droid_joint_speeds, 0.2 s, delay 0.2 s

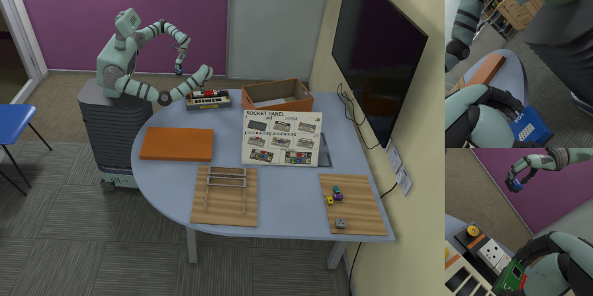R joints 78 19 -27 65 118 -117 -18, 571 8 138, 0 0 -100, -27 96 0, 37, tips 11 15 104, 20 65 105, 5 65 106. L joints 49 84 -34 125 139 -78 -31, 383 216 132, 0 0 -100, 17 99 -1, 38, tips 13 -14 104, 21 -64 105, 5 -64 106. Torso joints 162. Base. Camera 868 -1901 1419, -6 73 -68, 100 10 2

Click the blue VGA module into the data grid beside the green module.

[-0.11, -0.06, 0.01, -0.12, -0.18, 0.13, -0.22, 0.72, 0.000, 0.000, 0.000, 0.000, 0.000, 0.000, 0.000, 0.000, 0.000, 0.00, 0.00, 0.00, 0.00, 0.00, 0.00, 0.00, 0.72, 0.000, 0.000, 0.000, 0.000, 0.000, 0.000, 0.000, 0.000, 0.000, 0.000, 0.000, 0.000, 0.00]
